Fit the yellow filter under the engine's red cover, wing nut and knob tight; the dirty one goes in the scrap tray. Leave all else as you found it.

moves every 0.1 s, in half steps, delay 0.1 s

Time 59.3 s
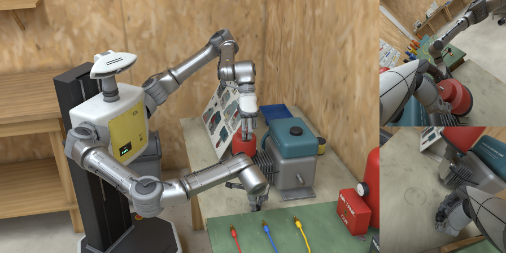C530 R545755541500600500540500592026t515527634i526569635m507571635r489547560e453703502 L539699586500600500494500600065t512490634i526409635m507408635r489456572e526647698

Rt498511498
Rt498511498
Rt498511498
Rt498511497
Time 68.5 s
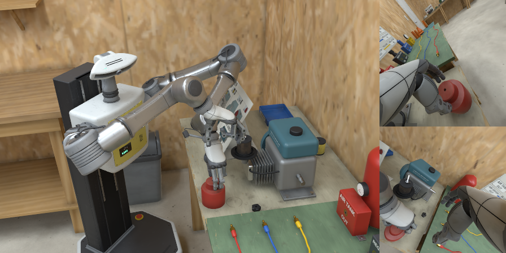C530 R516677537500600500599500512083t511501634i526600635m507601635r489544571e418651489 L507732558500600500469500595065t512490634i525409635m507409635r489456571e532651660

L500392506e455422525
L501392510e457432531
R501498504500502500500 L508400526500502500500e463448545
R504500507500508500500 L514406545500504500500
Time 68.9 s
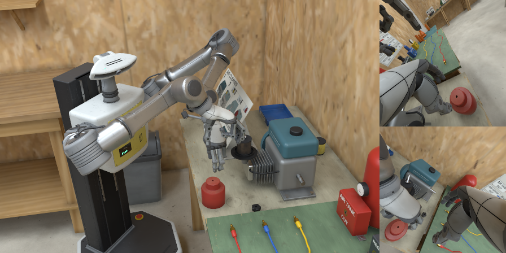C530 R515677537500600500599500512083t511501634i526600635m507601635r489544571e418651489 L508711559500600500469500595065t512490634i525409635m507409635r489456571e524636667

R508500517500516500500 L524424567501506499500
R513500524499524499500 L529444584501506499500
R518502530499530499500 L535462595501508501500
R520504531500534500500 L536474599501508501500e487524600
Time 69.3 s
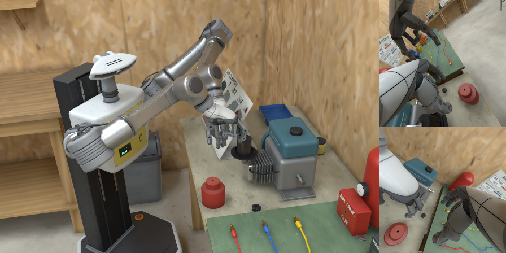C530 R517678540500600500600500500083t511501634i526600635m507601635r489544571e420649491 L513694572500600499473501596065t512490634i525409635m507408635r489456571e519631685

R520504531500536500500 L537480601503508500500e482526596
R518504530499536499500 L536480599503508500500e478532592
R518502530499536499500 L536480599503508500500e477536588
R518504530500536500500 L536480599503508500500e474538582
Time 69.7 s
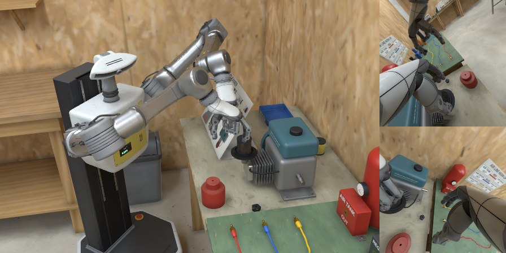C530 R522679546500600500597500474083t511501634i526600635m507601635r489544571e428645498 L521689593500600499479501598065t512490634i525409635m507408635r489456571e515637707

R520502531500536500500 L536480599503508500500e473538575
R518504530499536499500 L536480599503508500500e471538568
R518504530499534499500 L536480599503508500500
R518504530499534499500 L535480598503508500500
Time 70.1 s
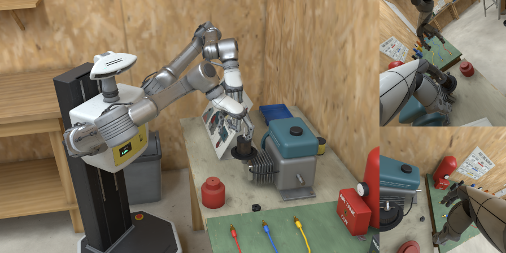C530 R527680553500600500586500448083t511501634i526600635m507601635r489544571e437641507 L529684615500600499485501599065t512490634i525409635m507408635r489456571e508646725

R520504528500536500500 L537480598503508500500
R517502528500536500500 L537480598503506500500
R517502528500536500500 L533482591503506500500
R518502530499536499500e539490565 L528484579504506499500
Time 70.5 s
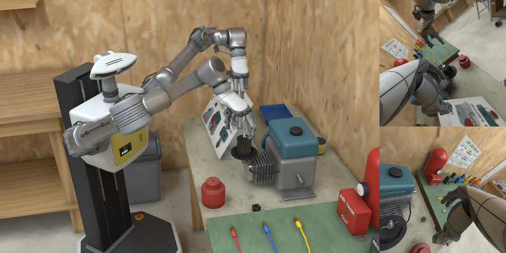C530 R532681559500600501569501427083t511501634i526600635m507601635r489544571e446638519 L538680636500600498491502600065t512490634i525409635m507408635r489456571e501654737

R518504530499534499500e536490568 L521488555504504499500
R517504528500534500500e535490572 L511492531503502500500
R517510526500536500500e531488577 L504496513
R517516526499534499500e526486581
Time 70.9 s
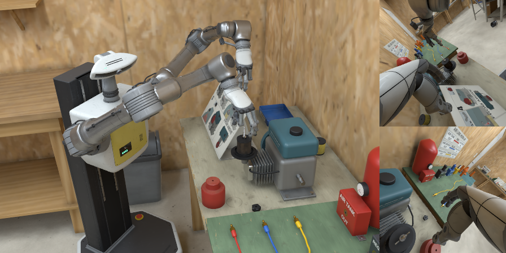C530 R537682566500600501547501412083t511501634i526600635m507601635r489544571e454635533 L542677649500600499495501600065t512490634i525409635m507408635r489456571e498658741

R513530521499524499500e518490564
R504546510500512500500e515504533
R499556501500504500500
R497558497
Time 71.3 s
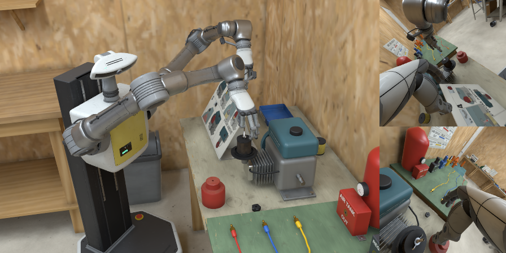C530 R540689570500600500529500404083t511501634i526600635m507601635r489544571e457633545 L543678650500600499495501600065t512490634i525409635m507408635r489456571e498658741

R497552497
R497544500
R500528503
R506510503
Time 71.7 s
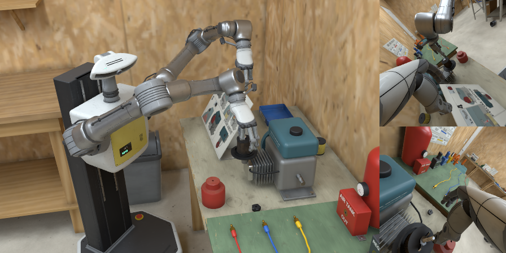C530 R540701570500600500529500404083t511501634i526600635m507601635r489544571e460638543 L543678649500600500495500600065t512490634i525409635m507408635r489456571e498658741

R511500500
R517498500
R518498502
R521496504
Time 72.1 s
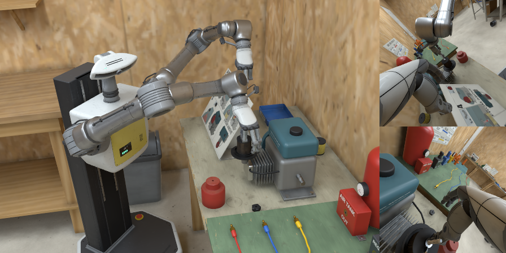C530 R543702570499600500529500404084t510501634i526600635m507601635r489544571e462640544 L543677649500600500495500600065t512490634i525409635m507408635r489456571e498658741

R525496506
R530496507t501504501
R528496509t501506501
hold
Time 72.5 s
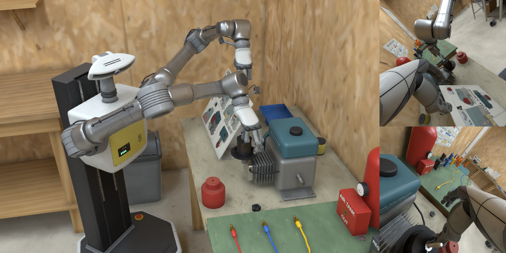C530 R544702569499600499534500406088t510496633i526600635m507601635r489544571e463642545 L542677649500600500495500600065t512490634i525409635m507408635r489456571e498658741

Rt501509501
Rt502510501
Rt502511501
Rt502512501
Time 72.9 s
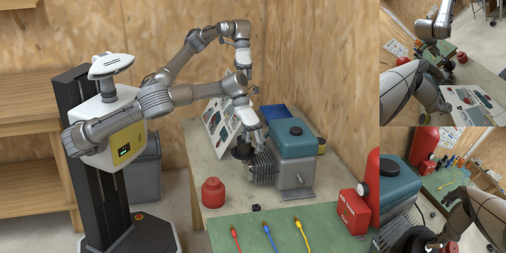C530 R544702569499600499537500407088t510496633i526600635m507601635r489544571e463642545 L542677649500600500495500600065t512490634i525409635m507408635r489456571e498658741

Rt502513501
Rt502513501 L507504507
Rt502514501 L511506509
Rt502515501 L511506509
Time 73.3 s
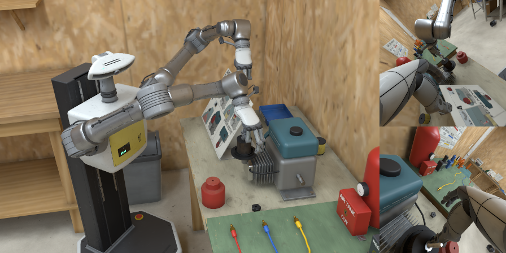C530 R544702570499600499537500407087t510497633i526600635m507601635r489544571e463642544 L542677649500600500495500600065t512490634i525409635m507408635r489456571e498658741

L508506506
Rt502516501
hold
Rt500498500
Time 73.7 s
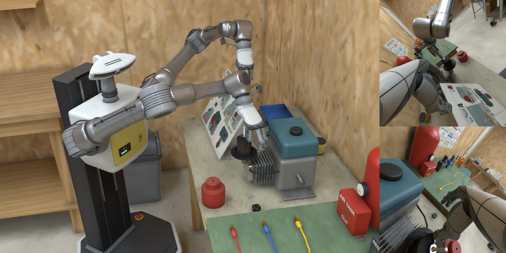C530 R548702571499600500534500406073t512511634i526600635m507601635r489544571e465642547 L544678650500600500495500600065t512490634i525409635m507408635r489456571e498658741

R489494497t499494500
Rt499491500
Rt499491500
Rt498490499
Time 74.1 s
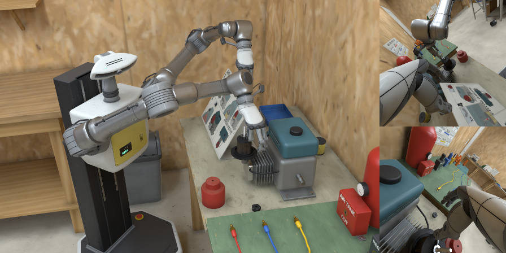C530 R548702571500600500529500404075t512510634i526600635m507601635r489544571e465642547 L544678650500600500495500600065t512490634i525409635m507408635r489456571e498658741

R490500496t498490499
R482500490t498489498
R482500490t498488498
Rt498488498
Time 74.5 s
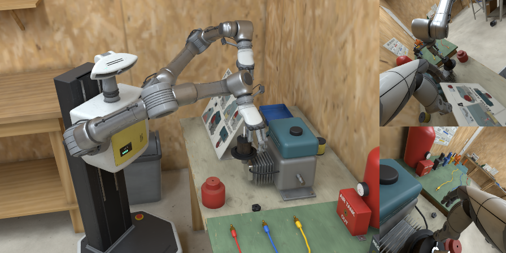C530 R547702569500600500528500404077t511507634i526600635m507601635r489544571e464642546 L544678650500600500495500600065t512490634i525409635m507408635r489456571e498658741

Rt498488498
Rt498488498
R494498506t498487498
R494480506
R494458506t498486498e494484514
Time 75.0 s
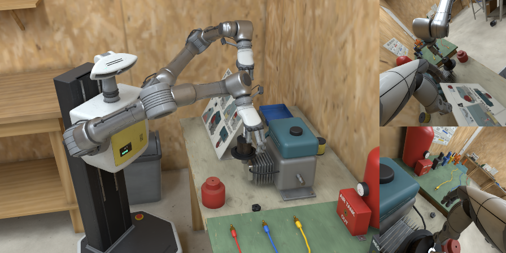C530 R546702568500600500528500404080t511505634i526600635m507601635r489544571e463642545 L544678650500600500495500600065t512490634i525409635m507408635r489456571e498658741

R496438504500496500500t498486498e491476517 L496496501
R496434504500494500500t499492498
R500454503500484500500t501505501
R504482504500472500500t501507501
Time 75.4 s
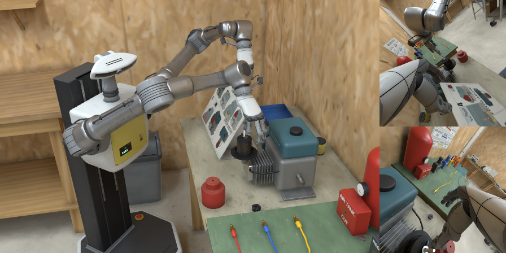C530 R546691570500600500531500405092t509493632i526600635m507601635r489544571e461637547 L544678651500600500495500600065t512490634i525409635m507408635r489456571e498658741

R506496503500468500500t501508501
R503498506501468499500t501504501
R501498507501466499500
R503498506500466500500
